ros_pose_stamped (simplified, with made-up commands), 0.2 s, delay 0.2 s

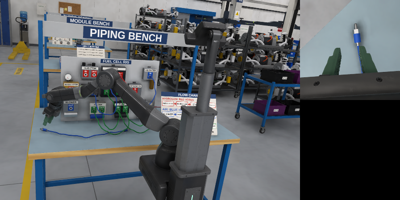R 566 611 75, 23 31 -92, 79 -61 -1, 33. Base. Camera -1044 588 753, 89 -35 -30, -34 -94 11
pose: {position: {x: 0.5662, y: 0.6109, z: 0.0748}, orientation: {x: -0.879, y: -0.433, z: -0.177, w: 0.090}}
gripper: {position: 0.0333}
base: {forward: 0.0000, left: 0.0000, turn_left: 0.000}

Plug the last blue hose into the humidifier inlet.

pose: {position: {x: 0.5828, y: 0.6134, z: 0.0474}, orientation: {x: -0.892, y: -0.407, z: -0.180, w: 0.085}}
base: {forward: -0.0002, left: 0.0001, turn_left: 0.001}
